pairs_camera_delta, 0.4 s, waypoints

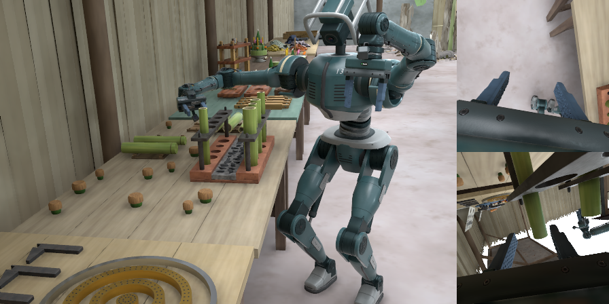R -117 -151 1783, 28 43 -86, 96 -15 24, 56. L 358 -125 1267, -8 98 18, -76 -18 62, 77. Base. Camera 1350, -5 -95 -30

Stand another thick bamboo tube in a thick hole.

R: position x=-45 y=-4 z=+57 rotation rx=+18.2 ry=+18.9 rz=+3.1 | L: position x=+0 y=+0 z=+0 | base forward=+0 left=+0 turn_left=+0.0
